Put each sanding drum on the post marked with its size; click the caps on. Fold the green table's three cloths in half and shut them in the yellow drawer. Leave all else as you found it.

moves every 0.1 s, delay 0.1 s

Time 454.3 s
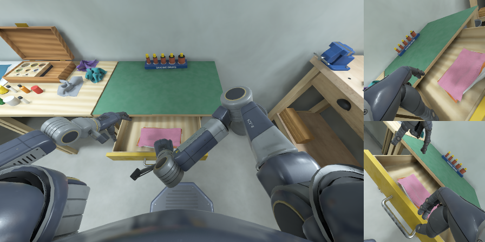C556 R480645300497600508468492595016t511512625i522545623m506541623r490540564l479540558e550578319 L431629327504599511463511408096t515512623i524394624m506394625r490460566l479461560e377561236 E500556

R492503477501502501500e476512492 L482485497502500499500
R493505480e478511491 L483487497
R494508482501501500500e481512491 L484488498502500499500
R494512484e483512491 L486489498
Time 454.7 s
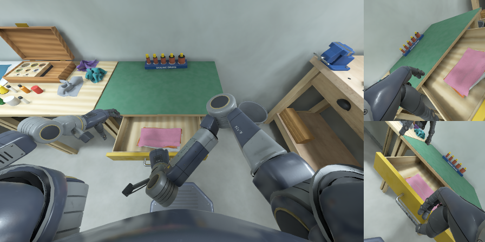C556 R476647290497600509470490595016t511512625i522545623m506541623r490540564l479540558e539583316 L422623327505599513463514408096t515512623i524394624m506394625r490460566l479461560e379553229 E500556

R494515485e486512491 L488492497502500499500
R496516488501501500500e488512491 L492494498
R497516491e491510492 L496496499501500500500
R498516495e495508494 L499498499501500500500
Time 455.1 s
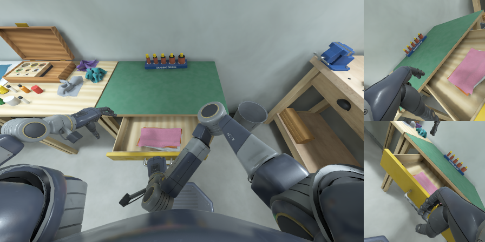C556 R474653285497599511472489595016t511512625i522545623m506541623r490540564l479540558e532589312 L418620327507599516463517409096t515512623i524394624m506394625r490460566l479461560e380556224 E500556

R500516498e497507495
R500516498501501501500e498508496
R500516498e497508495
R500515498e498507495
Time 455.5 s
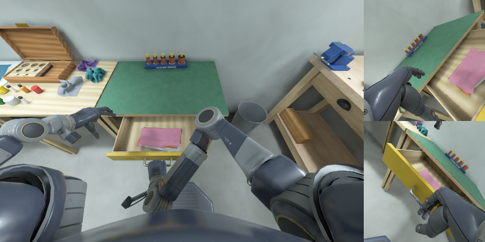C556 R473661284497599511473488595016t511512625i522545623m506541623r490540564l479540558e530592310 L417620326507598516463518409096t515512623i524394624m506394625r490460566l479461560e380557223 E500556

R500513498e498505496
R500510499
R501507499501501500500
R501503499
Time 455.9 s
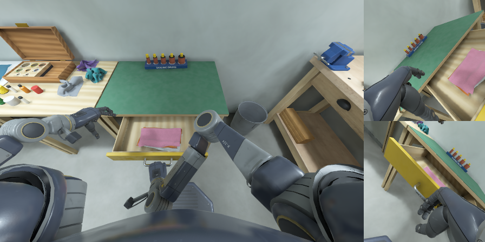C556 R472666284497599512473488595016t511512625i522545623m506541623r490540564l479540558e530595308 L417620326507598516463518409096t515512623i524394624m506394625r490460566l479461560e380557223 E500556

hold
hold
R500499501501500501500
R500499503
R501500505501500501500
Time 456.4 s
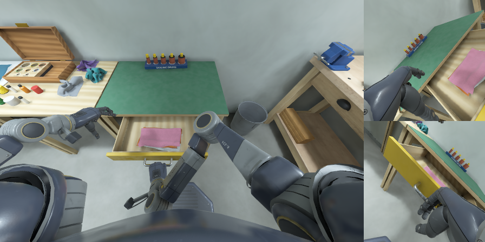C556 R472667284496599513473487596016t511512625i522545623m506541623r490540564l479540558e529595307 L417620326507598516463518409096t515512623i524394624m506394625r490460566l479461560e380557223 E500556

R502500506502500500500
R501499508502500500500
R501499509502500501500
R501500510503500501500
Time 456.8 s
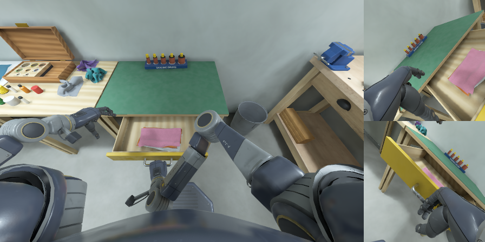C556 R472666287496599515474485595016t511512625i522545623m506541623r490540564l479540558e530595308 L417620326507598516463518409096t515512623i524394624m506394625r490460566l479461560e380557223 E500556

R501500511504501501500
R501500514504501501500e501495503
R502500517504501501500e502494504
R502500519504501501500e503495504
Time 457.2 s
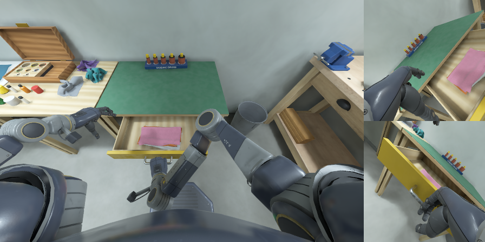C556 R472667292495598519474480594014t511512625i522545623m505537620r490540564l479540558e531594309 L417620327507598517463518409096t515512623i524394624m506394625r490460566l479461560e380557223 E500556

R501500519504501501500e504496504
R501500520505501501500e504496504
R502500521505501502500e505495504
R502499522504501502500e505495504
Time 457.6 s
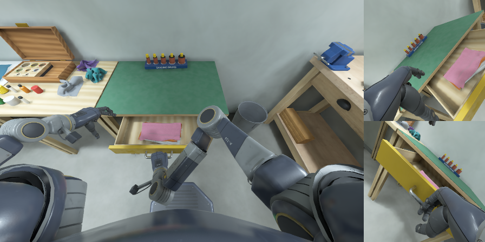C556 R472666300494596526475474593014t511512625i522545623m505537620r490540564l479540558e532592311 L417620327507598516463518409096t515512623i524394624m506394625r490460566l479461560e380557223 E500556

R502499522504501501500e505495504
R501500522505501501500e504496503
R501500521505501501500e504496503
R501499520504501501500e504496503
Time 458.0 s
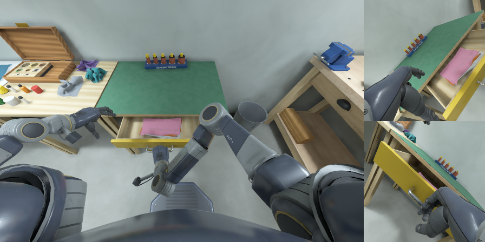C556 R473667309492594532477467592014t511512625i522545623m505536620r490540564l479540558e534590312 L417620327507598516463518409096t515512623i524394624m506394625r490460566l479461560e380557223 E500556

R501499519504501501500e503496503
R501500520504501501500e503498502
R501500520504501501500e503498502
R502499521504501501500e502497502
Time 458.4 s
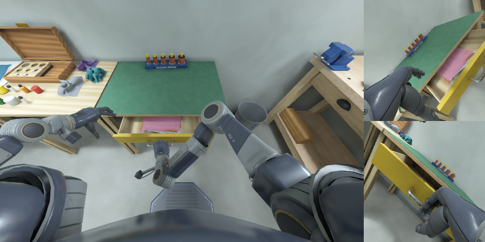C556 R473666317491592537478462590014t511512625i522545623m505536620r490540564l479540558e536589313 L417620327507598516463518409096t515512623i524394624m506394625r490460566l479461560e380557223 E500556

R502499522504501502500e502497502
R501499523504502501500
R501500522504502501500 L501499499
R501499522504501501500
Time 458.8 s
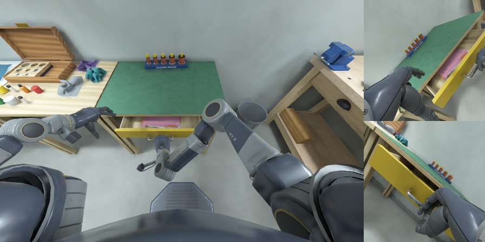C556 R473666326491590542480457588014t511512625i522545623m505536620r490540564l479540558e537587314 L417620327507598516463518409096t515512623i524394624m506394625r490460566l479461560e380557223 E500556

R501499522504501501500e507504500
R501499521504502501500e509508499
R502500519504501501500
R502500518504501501500
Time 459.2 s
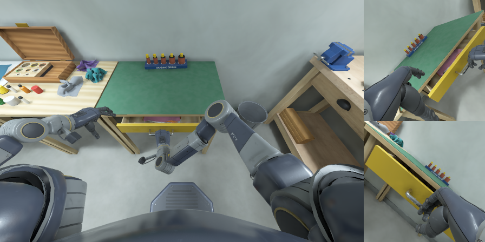C556 R473666335491587548483451586014t511512625i522545623m505536620r490540564l479540558e540589314 L417620326507598516463518409096t515512623i524394624m506394625r490460566l479461560e380557223 E500556

R502500517504502501500
R501500514504501501500
R501500511504501501500
R501500508504501501500
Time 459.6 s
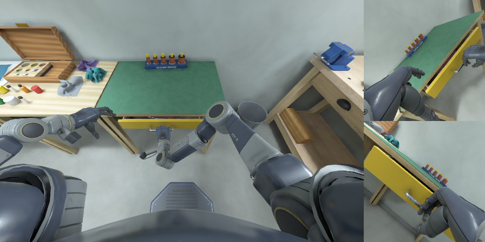C556 R473666342490584553484446583014t511512625i522545623m505536620r490540564l479540558e540590314 L417620326507598516463518409096t515512623i524394624m506394625r490460566l479461560e380557223 E500556

R501499505504501501500
hold
R501500501
hold
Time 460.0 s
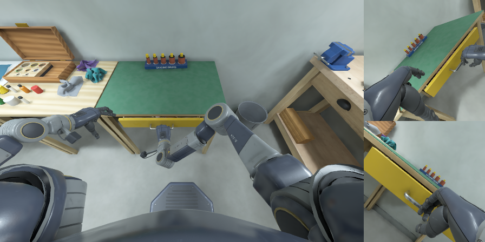C556 R473666344490582557486442581014t511512625i522545623m505537620r490540564l479540558e539591313 L417620326507598516463518409096t515512623i524394624m506394625r490460566l479461560e380557223 E500556

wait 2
R501500502
R501500504501501501500e504503499
R501500508e505506498
R502500510501500500500e506505499
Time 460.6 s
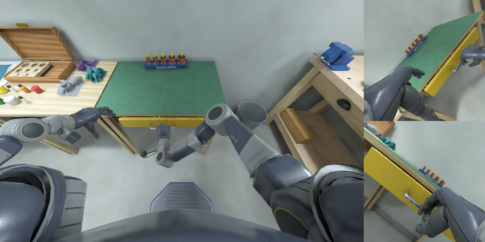C556 R473666346490581558487442580014t511512625i522545623m505536620r490540564l479540558e540592313 L417620326507598516463518409096t515512623i524394624m506394625r490460566l479461560e380557223 E500556

R502500512501500500500
R502500513
R501500513501500500500
R501500511
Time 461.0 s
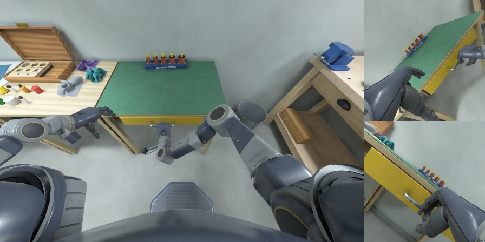C556 R473666350490581558487441579014t511512625i522545623m505537620r490540564l479540558e542593313 L417620326507598516463518409096t515512623i524394624m506394625r490460566l479461560e380557223 E500556

R501500509501500501500
R501500506
R502500503501500500500
R502500503m501505503
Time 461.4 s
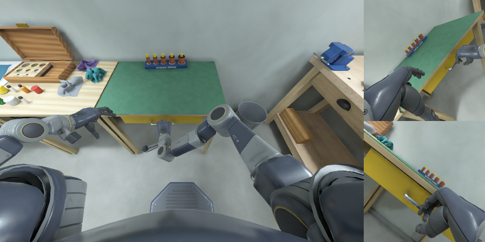C556 R473666353490580559487440579013t511512625i522544623m505536619r490540564l479540558e542593313 L417620326507598517463518409096t515512623i524394624m506394625r490460566l479461560e380557223 E500556

hold
hold
R502500499
R503500494
R503499488499500500500
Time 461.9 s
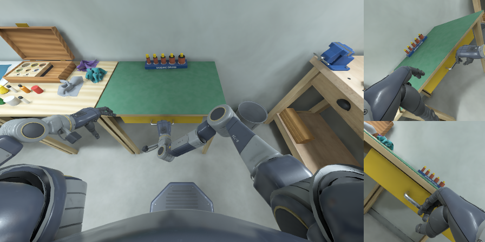C556 R473666353490580560486439578014t511512625i522544623m505537620r490540564l479540558e542593313 L417620327507598516463518409096t515512623i524394624m506394625r490460566l479461560e380557223 E500556

R502498482e499500500
R502498480499500500500e498499500
R502498481
R502498488
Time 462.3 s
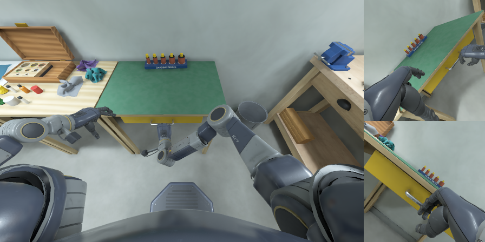C556 R474665346490580559486440579016t511512625i522544623m506541622r490540564l479540558e542593313 L417620326507598516463518409096t515512623i524394624m506394625r490460566l479461560e380557222 E500556

hold
hold
hold
Re504505498
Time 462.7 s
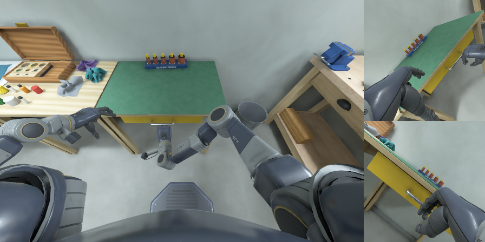C556 R474665343490580559486441579016t511512625i522544623m506541622r490540564l479540558e542594312 L417620326507598516463518409096t515512623i524394624m506394625r490460566l479461560e380557222 E500556

Re514516494
R501500499e520524490
Re520526487
Re519525485
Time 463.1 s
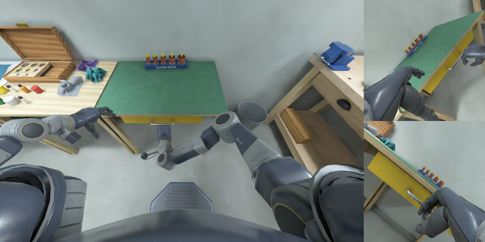C556 R474665343490581558486441579016t511512625i522544623m506541622r490540564l479540558e547600310 L417620326507598516463518409096t515512623i524394624m506394625r490460566l479461560e380557222 E500556

Re518525482
Re516525480
Re514524478
R501499499500500501500e512524476
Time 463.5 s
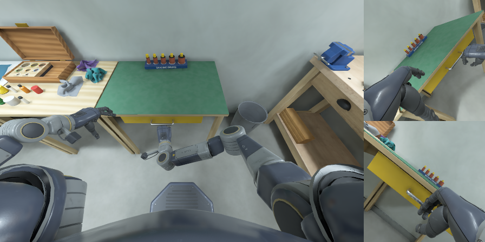C556 R474665343490581558486441579016t511512625i522544623m506541622r490540564l479540558e555611302 L417620326507598516463518409096t515512623i524394624m506394625r490460566l479461560e380557222 E500556

Re510523474
Re507521473
R500500499e504520472
Re502519471
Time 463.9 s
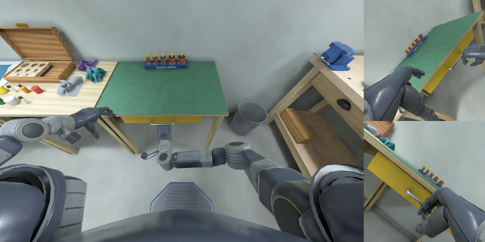C556 R474665343490581558487441580016t511512625i522544623m506541622r490540564l479540558e559621291 L417620326507598516463518409096t515512623i524394624m506394625r490460566l479461560e380557222 E500556

Re501517471
Re499515472
Re497513472
Re496511474
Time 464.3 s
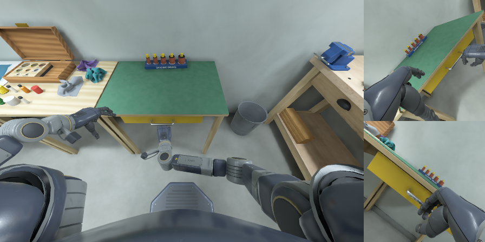C556 R474665343490581558487441580016t511512625i522544623m506541622r490540564l479540558e560628278 L417620326507598516463518409096t515512623i524394624m506394625r490460566l479461560e380557222 E500556

R502499497500500500500t504518499i502514502m501519503r500500502l500500502e497508476
R504497492498499499500t504509500i502526503m501531504e501506479
R507494487496498499500t504498499i502533502m500537502e506505480
R511491486495498500500t501482499i501530500m500530500
